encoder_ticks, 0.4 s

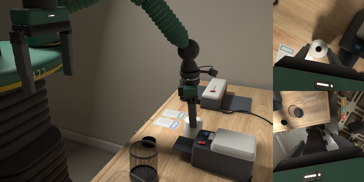R joints -10 1 6 125 0 55 16, 361 -109 1125, 0 0 -100, 0 -100 0, 110. L joints 11 63 -3 77 5 32 -5, 604 322 861, 14 3 -99, 18 -98 0, 66. Torso joints 727. Camera 733 -486 1292, -38 85 -37, 91 41 0
1935,2054,2121,3466,2047,2671,2235,110,2177,2766,2018,2923,2100,2410,1986,66,727

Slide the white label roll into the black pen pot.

1935,2053,2121,3468,2047,2671,2234,110,2172,2670,2017,2967,2096,2462,1985,56,727
